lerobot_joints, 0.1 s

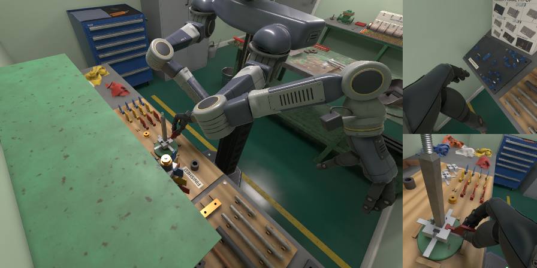R joints -30 79 -127 84 75 -99 -150, 334 23 104, 44 3 -90, 17 -98 5, 2, tips 15 37 125, 24 54 126, 7 54 126, -11 43 56, -22 42 51. L joints 28 86 57 105 -72 -93 -35, 179 620 423, 0 0 -100, 2 -100 0, 96, tips 15 12 123, 21 -106 124, 4 -106 125, -13 -107 122, -28 -104 102. Torso joints 732. Base. Camera 584 617 791, -38 -56 -74, -87 50 7
{"right_j1.pos": -29.8, "right_j2.pos": 79.1, "right_j3.pos": -126.5, "right_j4.pos": 83.6, "right_j5.pos": 74.5, "right_j6.pos": -99.1, "right_j7.pos": -149.6, "right_grip.pos": 2, "right_thumb_x.pos": 14.8, "right_thumb_y.pos": 36.8, "right_thumb_z.pos": 124.7, "right_index_x.pos": 23.8, "right_index_y.pos": 53.9, "right_index_z.pos": 126.1, "right_middle_x.pos": 6.6, "right_middle_y.pos": 54.3, "right_middle_z.pos": 125.8, "right_ring_x.pos": -10.5, "right_ring_y.pos": 42.5, "right_ring_z.pos": 55.7, "right_little_x.pos": -22.1, "right_little_y.pos": 42.1, "right_little_z.pos": 50.8, "left_j1.pos": 27.6, "left_j2.pos": 86.2, "left_j3.pos": 57.2, "left_j4.pos": 105.3, "left_j5.pos": -71.6, "left_j6.pos": -93.1, "left_j7.pos": -34.6, "left_grip.pos": 100, "left_thumb_x.pos": 15.1, "left_thumb_y.pos": 12.0, "left_thumb_z.pos": 123.1, "left_index_x.pos": 21.1, "left_index_y.pos": -105.7, "left_index_z.pos": 124.2, "left_middle_x.pos": 4.0, "left_middle_y.pos": -106.2, "left_middle_z.pos": 125.3, "left_ring_x.pos": -12.5, "left_ring_y.pos": -106.9, "left_ring_z.pos": 121.5, "left_little_x.pos": -28.1, "left_little_y.pos": -104.4, "left_little_z.pos": 102.2, "t1.pos": 731.6, "forward.pos": 0.0, "left.pos": 0.0, "turn_left.pos": 0.0}

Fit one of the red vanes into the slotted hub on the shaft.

{"right_j1.pos": -29.2, "right_j2.pos": 80.1, "right_j3.pos": -125.2, "right_j4.pos": 85.7, "right_j5.pos": 75.6, "right_j6.pos": -100.5, "right_j7.pos": -148.0, "right_grip.pos": 7, "right_thumb_x.pos": 14.8, "right_thumb_y.pos": 34.4, "right_thumb_z.pos": 124.6, "right_index_x.pos": 23.8, "right_index_y.pos": 57.5, "right_index_z.pos": 126.0, "right_middle_x.pos": 6.6, "right_middle_y.pos": 57.9, "right_middle_z.pos": 125.7, "right_ring_x.pos": -10.7, "right_ring_y.pos": 42.7, "right_ring_z.pos": 55.5, "right_little_x.pos": -21.7, "right_little_y.pos": 42.1, "right_little_z.pos": 50.7, "left_j1.pos": 27.6, "left_j2.pos": 86.3, "left_j3.pos": 57.2, "left_j4.pos": 105.3, "left_j5.pos": -71.6, "left_j6.pos": -93.1, "left_j7.pos": -34.6, "left_grip.pos": 100, "left_thumb_x.pos": 15.1, "left_thumb_y.pos": 12.0, "left_thumb_z.pos": 123.1, "left_index_x.pos": 21.1, "left_index_y.pos": -105.6, "left_index_z.pos": 124.2, "left_middle_x.pos": 4.0, "left_middle_y.pos": -106.2, "left_middle_z.pos": 125.3, "left_ring_x.pos": -12.5, "left_ring_y.pos": -106.9, "left_ring_z.pos": 121.5, "left_little_x.pos": -28.1, "left_little_y.pos": -104.4, "left_little_z.pos": 102.2, "t1.pos": 731.6, "forward.pos": 0.1, "left.pos": 0.0, "turn_left.pos": 0.0}
